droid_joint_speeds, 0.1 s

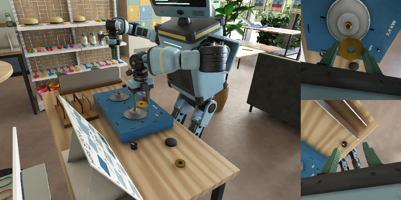R joints 118 84 -85 125 100 -102 76, 344 -402 215, 1 0 -100, -56 -83 0, 54. L joints 123 43 -107 108 99 -81 -28, 454 203 144, -1 1 -100, -100 2 1, 56. Torso joints 477. Base. Camera 864 982 614, -45 -76 -46, -86 51 0

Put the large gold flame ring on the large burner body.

[0.00, -0.02, 0.00, 0.01, 0.00, 0.00, 0.03, 0.51, -0.14, -0.29, 0.01, -0.24, -0.04, 0.09, 0.06, 0.58, 0.002, 0.000, 0.000, 0.00]
